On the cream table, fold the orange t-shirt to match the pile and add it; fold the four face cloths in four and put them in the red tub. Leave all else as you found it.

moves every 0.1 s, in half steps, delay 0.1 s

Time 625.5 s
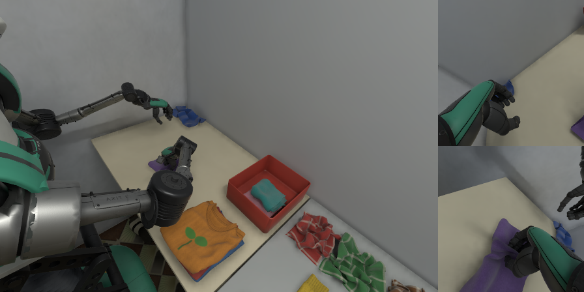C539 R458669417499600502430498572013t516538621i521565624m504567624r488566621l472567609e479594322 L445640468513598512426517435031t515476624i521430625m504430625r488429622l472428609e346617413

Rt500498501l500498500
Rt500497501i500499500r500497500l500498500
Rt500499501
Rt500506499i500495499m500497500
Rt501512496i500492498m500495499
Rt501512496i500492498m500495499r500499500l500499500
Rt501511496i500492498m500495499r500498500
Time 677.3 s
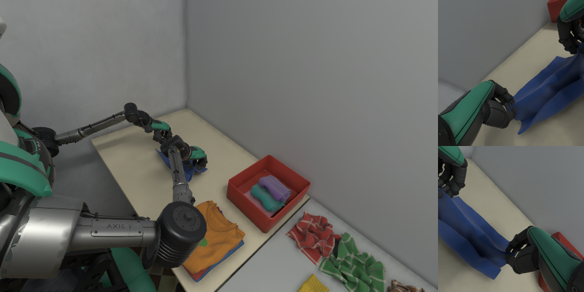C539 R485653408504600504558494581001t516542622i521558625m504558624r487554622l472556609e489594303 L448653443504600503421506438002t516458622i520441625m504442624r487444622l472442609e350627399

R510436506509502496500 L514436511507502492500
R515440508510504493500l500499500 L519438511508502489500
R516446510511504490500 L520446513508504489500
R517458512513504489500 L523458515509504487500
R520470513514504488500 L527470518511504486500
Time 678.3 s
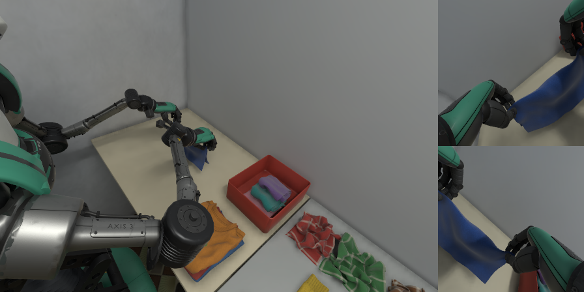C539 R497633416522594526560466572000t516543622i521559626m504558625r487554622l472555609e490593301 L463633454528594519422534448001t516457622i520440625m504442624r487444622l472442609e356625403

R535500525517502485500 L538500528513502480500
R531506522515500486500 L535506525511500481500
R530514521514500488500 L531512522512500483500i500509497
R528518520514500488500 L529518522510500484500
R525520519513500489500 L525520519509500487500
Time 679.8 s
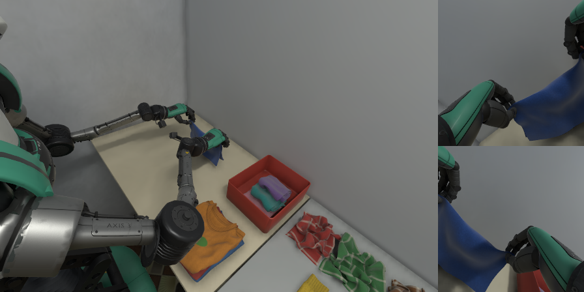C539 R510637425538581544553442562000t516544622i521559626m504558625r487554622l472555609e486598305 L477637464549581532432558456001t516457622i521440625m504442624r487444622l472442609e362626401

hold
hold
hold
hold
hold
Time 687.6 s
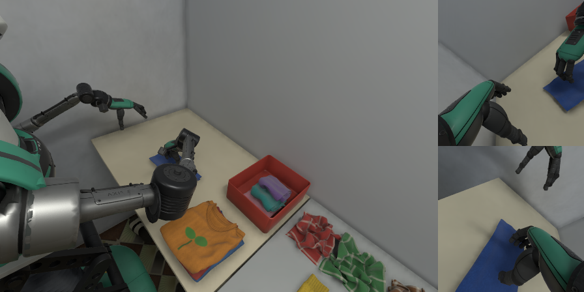C539 R461663419498600501434498575067t515506624i521588626m504588625r487588622l473590609e481590323 L414633450516598514426521436096t515510624i521396625m504396625r488395622l472397603e318621390

R498526501
R500518500
R500508500
hold
hold
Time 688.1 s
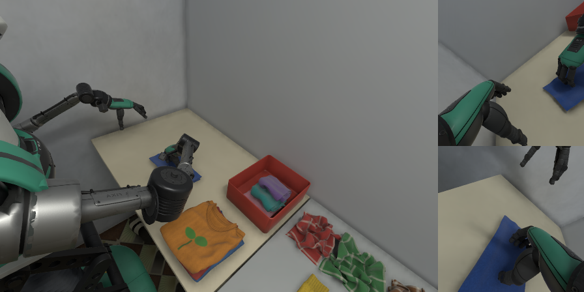C539 R461668419498600501434498575067t515506624i521588626m504588625r487588622l473590609e479593324 L414633450516598514426521436096t515510624i521396625m504396625r488395622l472397603e318621390

hold
R500502500
R500504500
R500508500
R500508500
R500508500
R500508500
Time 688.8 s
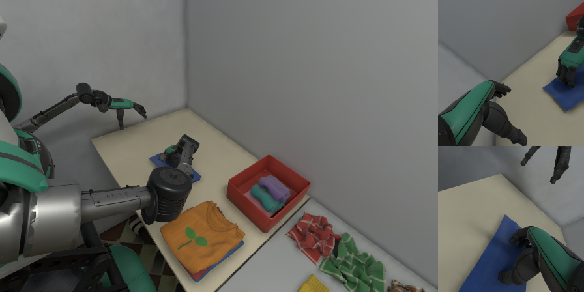C539 R461669419499600501434498575067t515506624i521588626m504588625r487588622l473590609e479593324 L414633450516598514426521436096t515510624i521396625m504396625r488395622l472397603e318621390

R500508500
hold
R501508497m500501500
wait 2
Rt500504500i500499500m500499500r500496500l500496500
Rt500512500i500495500m500497500r500494500l500495500
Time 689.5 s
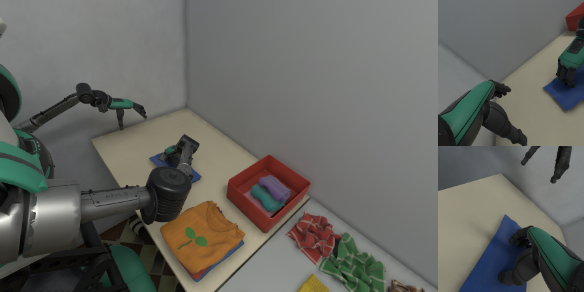C539 R461669420499600501434498575067t515505624i521588626m504588625r487588622l473590609e479593324 L414633450516598514426521436096t515510624i521396625m504396625r488395622l472397603e318621390

Rt501520499i500491500m500495500
R500508500500500500500t501522499i500489500m500494500r500496500l500498500
Rt501518498i500489499m500493500r500495500l500495500
Rt500509499m500492500r500492500l500492500
Rt500502500m500495500r500494500l500494500
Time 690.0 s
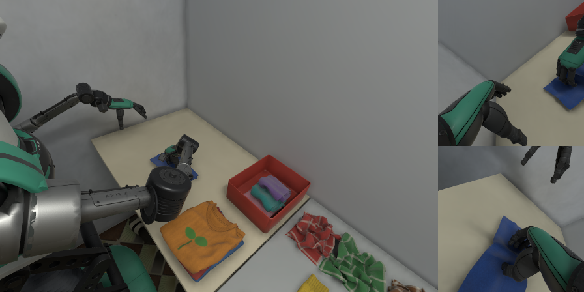C539 R461669420499600502434498575036t516527623i521577625m504580625r487580622l473582609e478594324 L414633450516598514426521436096t515510624i521396625m504396625r488395622l472397603e318621390

Rt500494501i500501500m500499500r500499500l499500500
R502508495t500487501i500505500m500504500r500505500l500505500
Rt500485501i500506500r500506500
Rt500485501i500506501m500505501l500504500
R501508497t500487501i500505501
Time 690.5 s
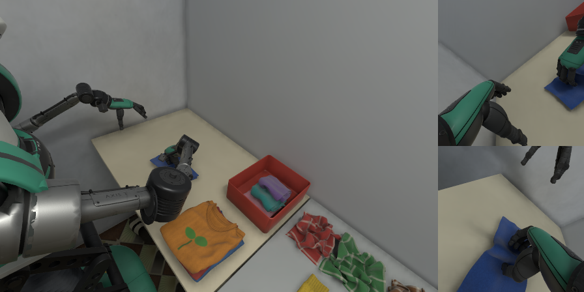C539 R461669420499600502434498575046t515519624i521579625m504580625r487581622l473582609e479594324 L414633450516598514426521436096t515510624i521396625m504396625r488395622l472397603e318621390

Rt500489501m500503501
Rt500492500
Rt500503500i500499500m500499500r500495500l500495500
Rt501513499i500495500m500497500
Rt501521498i500491499m500495499
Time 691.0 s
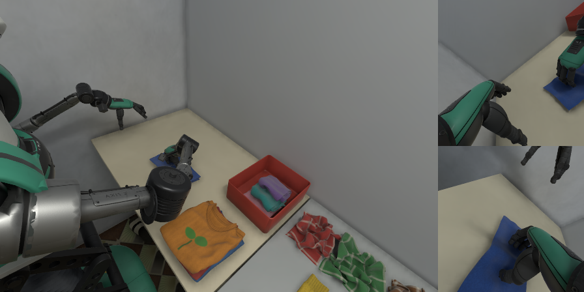C539 R461669420499600502434498575057t515510624i521582626m504582625r487579622l472581609e479593324 L414633450516598514426521436096t515510624i521396625m504396625r488395622l472397603e318621390

Rt502523497i500489499m500494499
Rt501519496i500489498m500493499r500496500l500496500
Rt501508498i500493499m500494500r500494500l500494500
R501508497t500501500r500495500
R501508497t499492503i500501501m500500501r500499500l500499500
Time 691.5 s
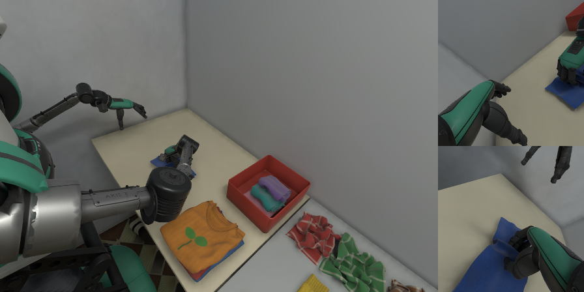C539 R461669420499600502434498575022t516535621i521570624m504573624r487573622l472575609e478594324 L414633450516598514426521436096t515510624i521396625m504396625r488395622l472397603e318621390

Rt499486503i500504501m500502501r500503500l500503500
Rt499485503i500505501m500503501r500504500l500504500
R503510496t499486502i500506501
Rt500488501i500505501m500503501
Rt500489501i500504501
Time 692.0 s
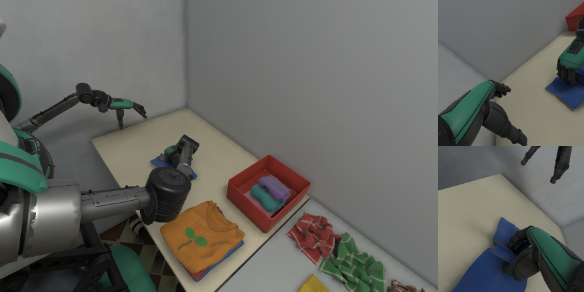C539 R461669420499600502434497575036t515523624i521574625m504574625r487575622l472577609e478594324 L414633450516598514426521436096t515510624i521396625m504396625r488395622l472397603e318621390

Rt500490501
R500510496t500501500i500499500m501500500r500495500l500496500
Rt501511499i500495499m500498500r500494500l500494500
Rt502519497i500491498m500495499
R501510497t502522496i500489498m500495499
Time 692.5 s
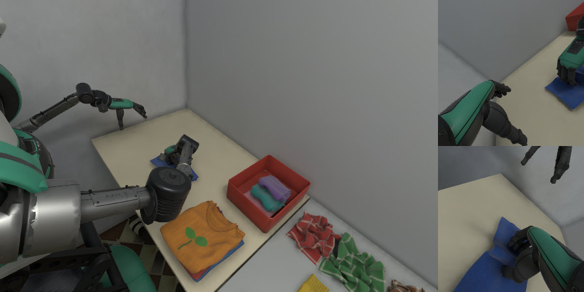C539 R461669420499600502434498575037t515522624i521573625m504574625r487571622l472573609e478594324 L414633450516598514426521436096t515510624i521396625m504396625r488395622l472397603e318621390

R501508497t502517496i500491499m500495499r500497500l500498500
Rt501508498m500496500r500496500l500496500
R503508496t500504499i500494499m500496500r500495500l500495500
Rt500500501i500496499r500496500
R503510496t499498501i500497500r500497500l501497500
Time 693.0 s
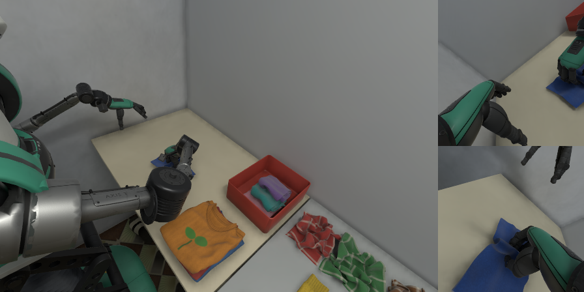C539 R460669420498600502434497575013t516538621i521565624m504568624r487566622l472567609e478594324 L414633450516598514426521436096t515510624i521396625m504396625r488395622l472397603e318621390

Rt499496501i500499500r500498500
Rt499497501i500498500r500498500l500498500
R502510495t499496501i500499500
Rt500502500i499497500m500498500
Rt501509498i499493499m500496500
Rt501512497i500492498r500499500
Rt501512496i500491497m500495499r500498500l500498500
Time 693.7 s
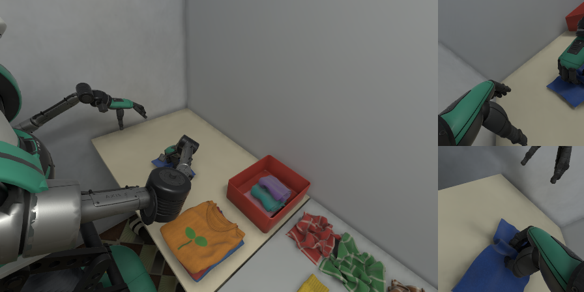C539 R460669420498600502434497575011t516538622i521563625m504565624r487563622l472565609e478594324 L414633450516598514426521436096t515510624i521396625m504396625r488395622l472397603e318621390

Rt501511496m500495499r500497500l500497500
Rt501511496
hold
Ri499491498m500496499
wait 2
Rt501512496m500495499r500498500l500499500
R503508496
R503510496
Ri500490497
Rt501513495l501499500
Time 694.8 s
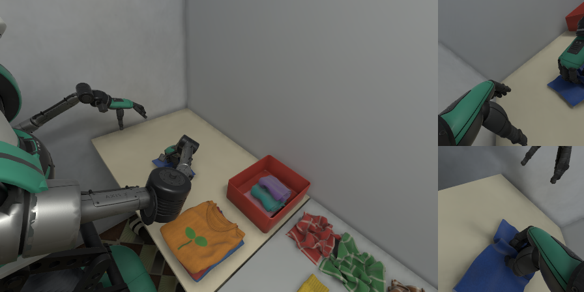C539 R460669420498600502434497575009t516539622i521562625m504563625r487559622l473560609e478594324 L414633450516598514426521436096t515510624i521396625m504396625r488395622l472397603e318621390

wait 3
R503502496
R503492496
R503478496r500499499
R502462499500500500500
R502448499501500502500m501496498
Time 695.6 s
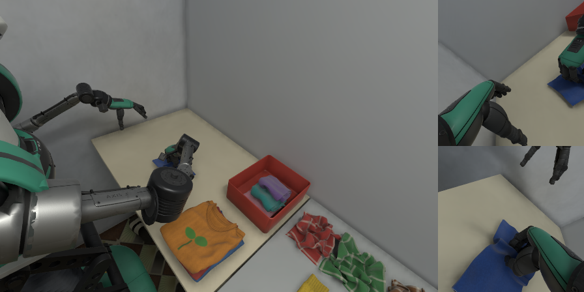C539 R461666419499600502434498575008t516539622i521561625m504562625r487559622l473560609e480592323 L414633450516598514426521436096t515510624i521396625m504396625r488395622l472397603e318621390

R502442499
R502440499501500502500
R504440500504502503500m500496499e522470487
R510440497504504504500
R517438494505508506500 L500500500
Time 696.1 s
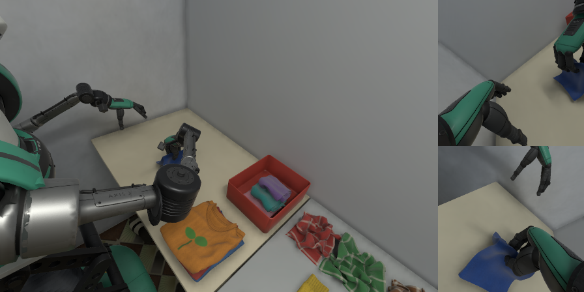C539 R462652419497600504435495576008t516539622i521561625m504562624r487559621l473560609e486585320 L414633450516598514426521436096t515510624i521396625m504396625r488395622l472397603e318621390

R524432490508516507500r500499500
R531428487512522510500
R539426485514526511500
R541428484516528510500e531474442
R539434485515526508500e526472445
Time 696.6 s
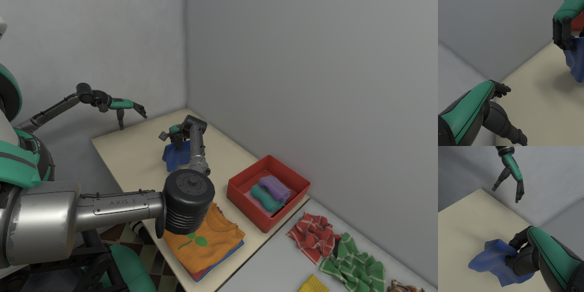C539 R469635417492599514449484584008t515539622i521561625m504562625r487559622l473560609e494580307 L414633450516598514426521436096t515510624i521396625m504396625r488395622l472397603e318621390

R536442487513524507500
R526458489510518506500
R518472491508514503500
R509486496
hold
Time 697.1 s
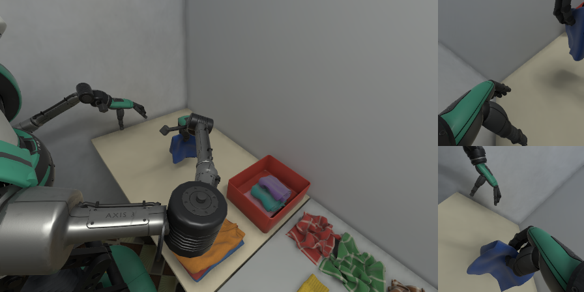C539 R476623414491596525465474590008t514539622i521561625m504562625r487559622l473560609e497576298 L414633450516598514426521436096t515510624i521396625m504396625r488395622l472397603e318620390

hold
hold
hold
hold
hold
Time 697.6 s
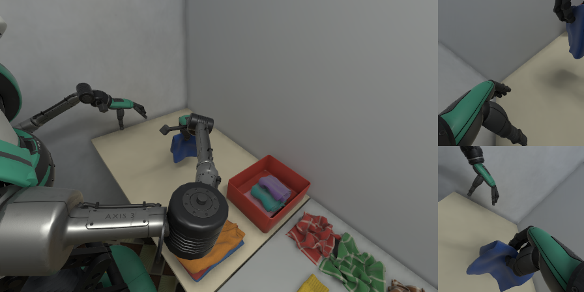C539 R476623414491596525465474590008t514539622i521561625m504562625r487559622l473560609e497576298 L414633450516598514426521436096t515510624i521396625m504396625r488395622l472397603e318620390

R500498500
hold
hold
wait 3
R507496496501504502500
R516492492501508502500
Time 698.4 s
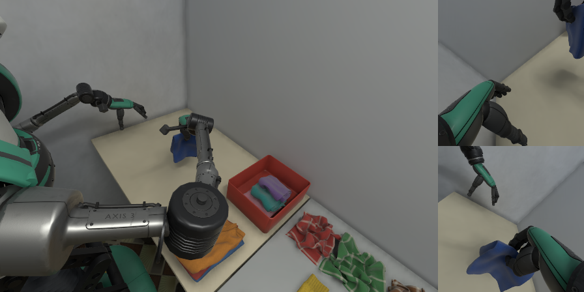C539 R476623414491596525465474590008t514539622i521561625m504562625r487559622l473560609e497576298 L414633450516598514426521436096t515510624i521396625m504396625r488395622l472397603e318620390

R530486485503514501500
R543480479503518501500
R556474474505524502500
R566470472505528502500
R572470469505532502500e508476449
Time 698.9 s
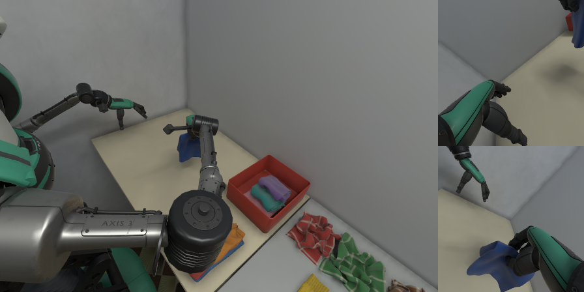C539 R486619410494596529480471593007t514539622i521561625m504562625r487559622l473560609e499573289 L414633450516598514426521436096t515510624i521396625m504396625r488395622l472397603e318620390

R577470466507534501500e505476448
R579474465507534501500e503482452
R579476465507534501500
R576484469507532501500
R573488472506530499500
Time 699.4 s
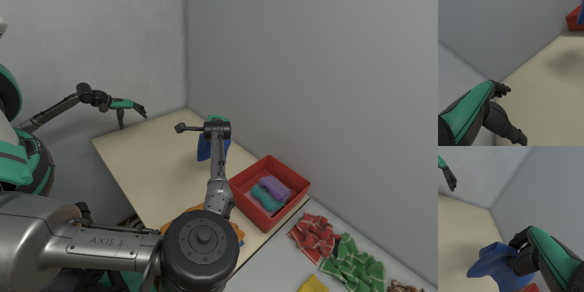C539 R506612402502594535508465593007t513539622i521561625m504562625r487559622l473560609e499569278 L414633450516598514426521436096t515510624i521396625m504396625r488395622l472397603e318621390

R568494475506528499500m500495498
R568498475508526498500
R571500476507526496500
R572502475507526496500
R573500477507528496500l500499500
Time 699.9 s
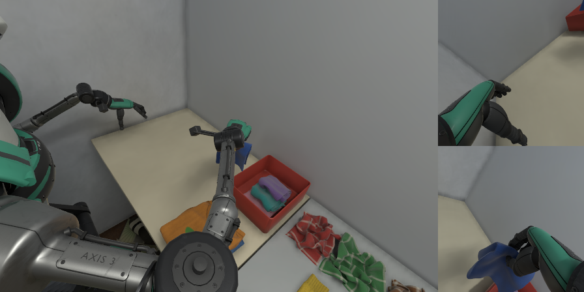C539 R524611396512591539529459587007t513539622i521561625m504562625r487559622l473560609e498572272 L414633450516598514426521436096t515510624i521396625m504396625r488395622l472397603e318621390

R575502476509526496500e497510490
R574500479509526496500e497510495
R572502480509526496500
R570502483508524494500
R567502487508522494500
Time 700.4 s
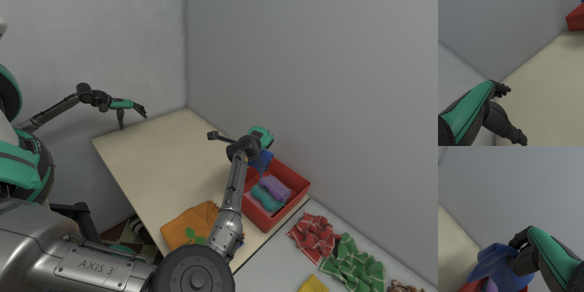C539 R543611391524588542546452575007t512540622i521561625m504562625r487559622l473559609e498575271 L414633450516598514426521436096t515510624i521396625m504396625r488395622l472397603e318621390

R563500491508520494500
R557500494508520494500
R551502499508518494500
R545506505508516494500
R545512509509514491500
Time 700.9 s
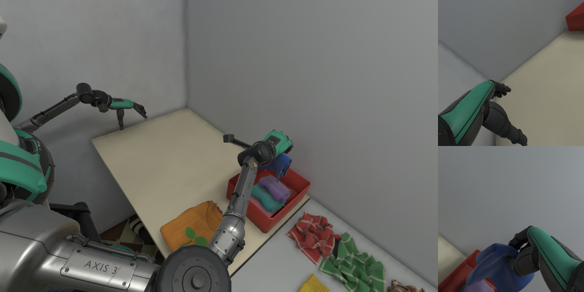C539 R559611389535583542555445563007t512540622i521561625m504562625r487559622l473559609e497581275 L414633450516598514426521436096t515510624i521396625m504396625r488395622l472397603e318621390

R544522512508512489500
R543530514509512491500
R540536513509512491500
R536536513509510491500
R530534512507508492500e483538538
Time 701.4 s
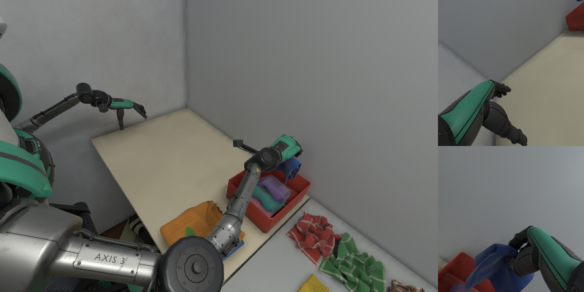C539 R570618392546577544556436553007t512540621i521561625m504563625r487559622l473559609e494591285 L414633450516598514426521436096t515510624i521396625m504396625r488395622l472397603e318621390

R522526509505506493500e485528532
R513518504
R505508502503502496500
hold
hold
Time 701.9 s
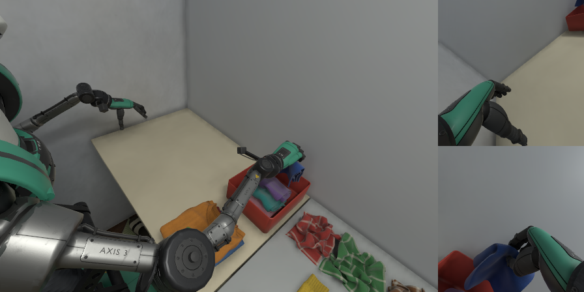C539 R574623394551573545555432549007t512540621i521561625m504563625r487559622l473559609e491595289 L414633450516598514426521436096t515510624i521396625m504396625r488395622l472397603e318620390

R500500500500502500500
hold
hold
R500498500
hold
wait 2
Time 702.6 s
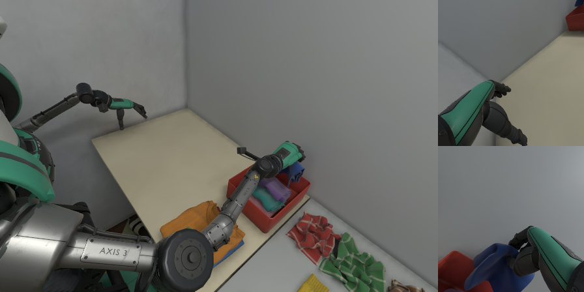C539 R574623394551573545555432548007t512540621i521561625m504563625r487559622l473559609e491595290 L414633450516598514426521436096t515510624i521396625m504396625r488395622l472397603e318620390

R505502506503500496500
R512508514504500496500
R514518520504500496500
R516520519504500496500
R511526513503500496500
R503530505
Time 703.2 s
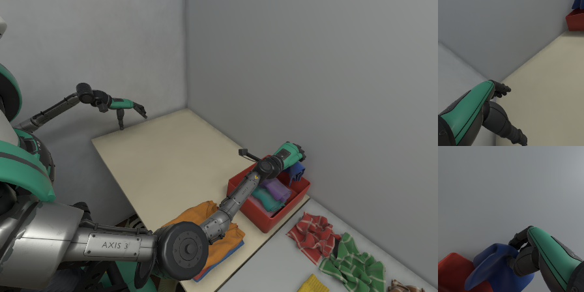C539 R578626398553570547553429546007t512540621i521562625m504563625r487559622l473559609e487600299 L414633450516598514426521436096t515510624i521396625m504396625r488395622l472397603e318620390

R497532499
R496532497
R494526492
R487516487498500501500
R478506478496500502500
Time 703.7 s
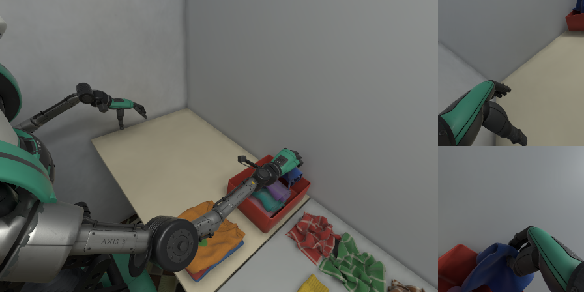C539 R577633397554570547553429546007t512540621i521562625m504563625r487559622l473559609e483604300 L414633450516598514426521436096t515510624i521396625m504396625r488395622l472397603e318621390

R470504470496500504500
R464510469493500508500
R468514471492500511500
R469518473490500512500e521476452
R471520474490500512500
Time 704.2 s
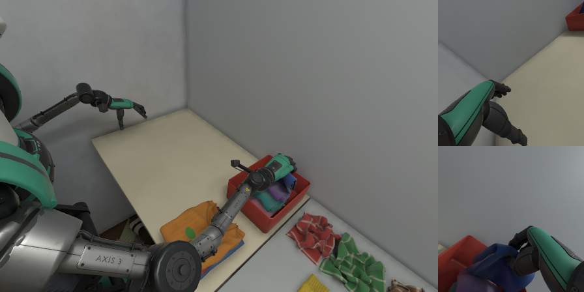C539 R569636390549575543557434550007t512540621i521561625m504563625r487559622l473559609e487602286 L414633450516598514426521436096t515510624i521396625m504396625r488395622l472397603e318620390

R472520476490500512500r501498500
R476520478490500512500i500490497
R479518479492500511500
R479518481492500511500
R482516487493500508500t504513496
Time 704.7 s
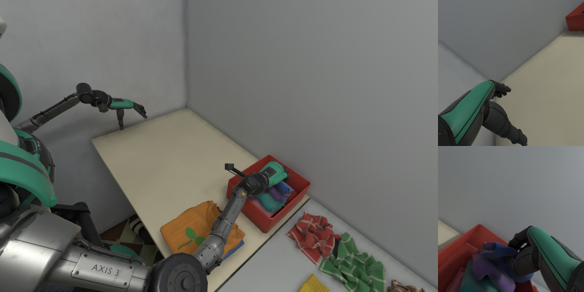C539 R562642385542583537562444555007t512539622i522561625m504562625r488558622l473559609e489599279 L414633450516598514426521436096t515510624i521396625m504396625r488395622l472397603e318620390

R488510490494500505500
R496504496497500504500m500494498
R499500498i499490497r500498499
Rt504514495l500499500
hold
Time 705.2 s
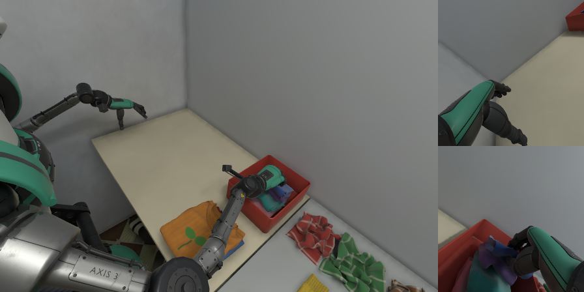C539 R560644383539586534564448556007t512539622i522560625m504562625r488558622l473558609e490598278 L414633450516598514426521436096t515510624i521396625m504396625r488395622l472397603e318620390

hold
R496500496498500501500
R492500493497500504500
R485500487496500504500
R481500485495500507500
R478502482491500509500r500498500
